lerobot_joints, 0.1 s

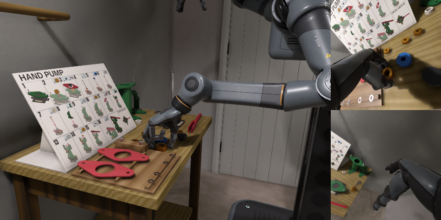R joints 98 64 -56 129 84 -98 86, 473 -39 482, 0 0 -100, 100 0 0, 96, tips 17 -13 122, 29 106 123, 6 107 125, -18 107 121. L joints -28 35 -2 120 10 -56 35, 407 410 12, -1 1 -100, -95 -31 0, 40, tips 17 -18 124, 26 -75 125, 6 -75 125, -13 -40 67. Torso joints 651. Base. Camera 98 1086 326, 39 -88 -26, -91 -41 1
{"right_j1.pos": 98.4, "right_j2.pos": 63.7, "right_j3.pos": -55.9, "right_j4.pos": 128.6, "right_j5.pos": 84.3, "right_j6.pos": -97.9, "right_j7.pos": 85.7, "right_grip.pos": 100, "right_thumb_x.pos": 16.8, "right_thumb_y.pos": -12.7, "right_thumb_z.pos": 121.9, "right_index_x.pos": 29.1, "right_index_y.pos": 106.0, "right_index_z.pos": 123.5, "right_middle_x.pos": 5.6, "right_middle_y.pos": 107.0, "right_middle_z.pos": 124.6, "right_ring_x.pos": -18.0, "right_ring_y.pos": 106.8, "right_ring_z.pos": 121.1, "left_j1.pos": -28.2, "left_j2.pos": 34.6, "left_j3.pos": -2.3, "left_j4.pos": 120.1, "left_j5.pos": 10.5, "left_j6.pos": -55.7, "left_j7.pos": 35.3, "left_grip.pos": 42, "left_thumb_x.pos": 17.0, "left_thumb_y.pos": -18.2, "left_thumb_z.pos": 123.7, "left_index_x.pos": 26.1, "left_index_y.pos": -75.0, "left_index_z.pos": 124.8, "left_middle_x.pos": 5.6, "left_middle_y.pos": -75.1, "left_middle_z.pos": 124.5, "left_ring_x.pos": -13.1, "left_ring_y.pos": -40.2, "left_ring_z.pos": 67.1, "t1.pos": 651.3, "forward.pos": 0.0, "left.pos": 0.0, "turn_left.pos": 0.0}

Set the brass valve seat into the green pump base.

{"right_j1.pos": 98.4, "right_j2.pos": 63.7, "right_j3.pos": -55.9, "right_j4.pos": 128.6, "right_j5.pos": 84.3, "right_j6.pos": -97.9, "right_j7.pos": 85.7, "right_grip.pos": 100, "right_thumb_x.pos": 16.8, "right_thumb_y.pos": -12.7, "right_thumb_z.pos": 121.9, "right_index_x.pos": 29.1, "right_index_y.pos": 105.9, "right_index_z.pos": 123.5, "right_middle_x.pos": 5.6, "right_middle_y.pos": 107.0, "right_middle_z.pos": 124.6, "right_ring_x.pos": -18.0, "right_ring_y.pos": 106.8, "right_ring_z.pos": 121.1, "left_j1.pos": -28.2, "left_j2.pos": 34.6, "left_j3.pos": -2.3, "left_j4.pos": 120.1, "left_j5.pos": 10.5, "left_j6.pos": -55.7, "left_j7.pos": 35.3, "left_grip.pos": 33, "left_thumb_x.pos": 17.0, "left_thumb_y.pos": -22.2, "left_thumb_z.pos": 123.7, "left_index_x.pos": 25.1, "left_index_y.pos": -68.9, "left_index_z.pos": 124.8, "left_middle_x.pos": 5.6, "left_middle_y.pos": -69.9, "left_middle_z.pos": 124.5, "left_ring_x.pos": -13.1, "left_ring_y.pos": -40.2, "left_ring_z.pos": 67.2, "t1.pos": 651.3, "forward.pos": 0.0, "left.pos": 0.0, "turn_left.pos": 0.0}
